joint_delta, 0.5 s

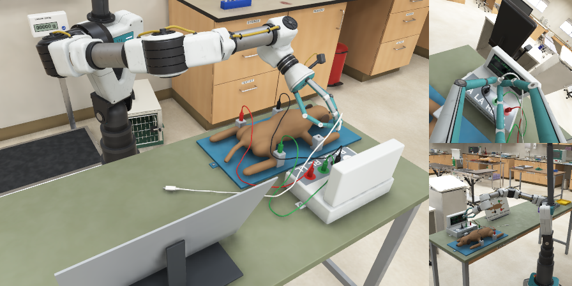R joints 110 -2 -96 68 -134 81 -8, 794 135 188, 84 -15 -52, -14 -99 5, 6, tips 0 -16 199, 1 4 196, -7 3 198. Torso joints 267. Base. Camera 987 -772 728, -45 67 -59, 82 57 3

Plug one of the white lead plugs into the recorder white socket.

R428386476295442410467523t500530488i485474487m517481490 B500500500
